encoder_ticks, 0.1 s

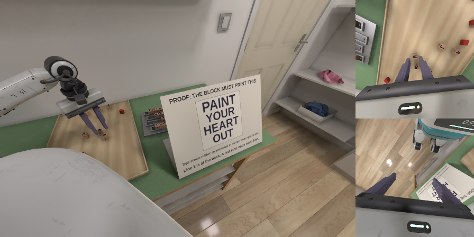R joints 155 31 -114 94 -36 102 -123, 342 -146 378, 0 0 -100, 0 100 0, 128. L joints 112 113 -101 118 -94 101 -90, 250 528 72, 1 0 -100, -100 8 -1, 31. Torso joints 289. Base. Head 34 43. Camera 139 46 464, 61 41 -68, 56 -83 0
3813,2396,753,3115,1643,3203,646,128,3318,3339,898,3391,983,3200,1026,31,289,0,0,2048,2433,2532

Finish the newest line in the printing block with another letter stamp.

3813,2396,753,3115,1642,3203,646,128,3309,3349,885,3391,973,3180,1012,31,289,0,0,2048,2431,2532
